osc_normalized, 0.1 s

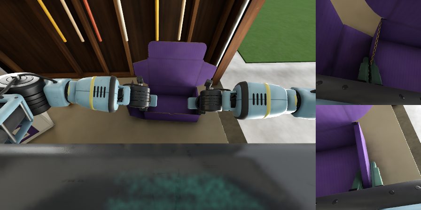R 469 -191 884, 51 -6 -86, -5 -100 3, 12. L 485 57 886, 51 -3 -86, -7 -100 -1, 3. Base. Head 0 56. Camera 120 0 1399, 56 0 -83, 0 -100 0

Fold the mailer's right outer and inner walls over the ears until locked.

[-0.006, 0.009, 0.043, 0.000, 0.000, 0.000, 0.79, -0.006, -0.001, 0.010, 0.004, 0.001, 0.000, 0.53, 0.000, 0.000, 0.000, 0.000, 0.000]
